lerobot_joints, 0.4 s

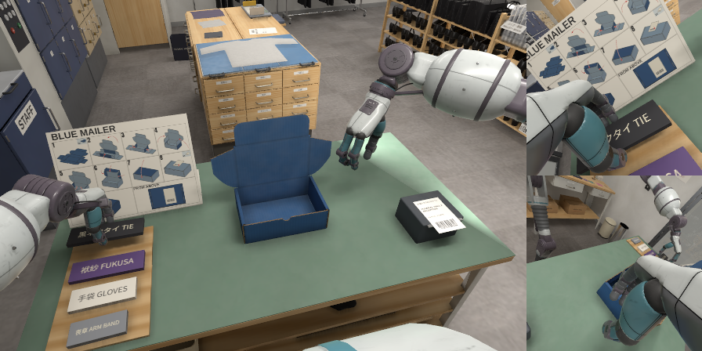R joints 98 39 -74 80 113 -85 -76, 736 -141 999, 0 0 -100, -42 91 0, 40, tips 22 28 153, 30 88 155, 6 88 154. L joints 91 74 -83 89 70 -40 24, 749 562 891, 0 0 -100, -100 0 0, 51, tips 21 -22 153, 30 -94 154, 6 -94 155. Torso joints 482. Base. Camera 89 253 1535, 76 -14 -64, -21 -98 -3
{"right_j1.pos": 97.8, "right_j2.pos": 39.2, "right_j3.pos": -74.2, "right_j4.pos": 80.4, "right_j5.pos": 113.4, "right_j6.pos": -85.0, "right_j7.pos": -75.9, "right_grip.pos": 34, "right_thumb_x.pos": 21.6, "right_thumb_y.pos": 27.9, "right_thumb_z.pos": 153.2, "right_index_x.pos": 29.8, "right_index_y.pos": 88.1, "right_index_z.pos": 154.6, "right_middle_x.pos": 5.5, "right_middle_y.pos": 88.4, "right_middle_z.pos": 154.2, "left_j1.pos": 90.5, "left_j2.pos": 74.2, "left_j3.pos": -83.4, "left_j4.pos": 89.1, "left_j5.pos": 69.7, "left_j6.pos": -40.2, "left_j7.pos": 23.7, "left_grip.pos": 43, "left_thumb_x.pos": 21.3, "left_thumb_y.pos": -22.4, "left_thumb_z.pos": 153.0, "left_index_x.pos": 29.9, "left_index_y.pos": -93.6, "left_index_z.pos": 154.4, "left_middle_x.pos": 5.8, "left_middle_y.pos": -94.2, "left_middle_z.pos": 154.6, "t1.pos": 482.1, "forward.pos": 0.0, "left.pos": 0.0, "turn_left.pos": 0.0}

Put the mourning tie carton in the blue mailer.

{"right_j1.pos": 97.8, "right_j2.pos": 39.3, "right_j3.pos": -74.2, "right_j4.pos": 80.5, "right_j5.pos": 113.4, "right_j6.pos": -85.0, "right_j7.pos": -75.9, "right_grip.pos": 33, "right_thumb_x.pos": 21.8, "right_thumb_y.pos": 28.1, "right_thumb_z.pos": 153.2, "right_index_x.pos": 30.0, "right_index_y.pos": 87.3, "right_index_z.pos": 154.7, "right_middle_x.pos": 5.3, "right_middle_y.pos": 88.5, "right_middle_z.pos": 154.1, "left_j1.pos": 90.7, "left_j2.pos": 74.3, "left_j3.pos": -83.3, "left_j4.pos": 89.3, "left_j5.pos": 69.9, "left_j6.pos": -40.6, "left_j7.pos": 23.5, "left_grip.pos": 30, "left_thumb_x.pos": 22.3, "left_thumb_y.pos": -38.5, "left_thumb_z.pos": 150.9, "left_index_x.pos": 29.9, "left_index_y.pos": -83.4, "left_index_z.pos": 153.4, "left_middle_x.pos": 5.8, "left_middle_y.pos": -87.7, "left_middle_z.pos": 153.6, "t1.pos": 482.1, "forward.pos": 0.0, "left.pos": 0.0, "turn_left.pos": 0.0}
